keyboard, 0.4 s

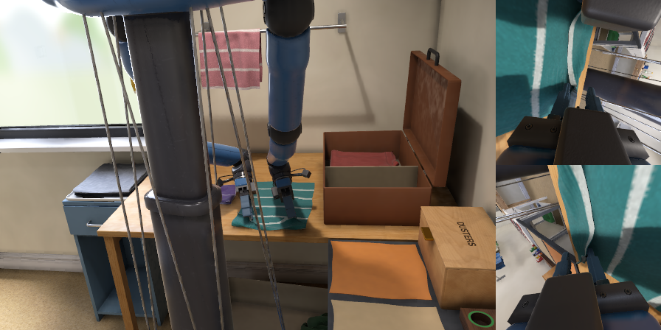R 94 720 1263, 14 65 -75, 11 74 66, 32. L -55 720 1288, 7 66 -75, -11 -74 -66, 32. Base. Camera 1516, -3 38 92, 100 8 0

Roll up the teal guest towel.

R> d1 r2 w4 i1 L> r1 w4 i1
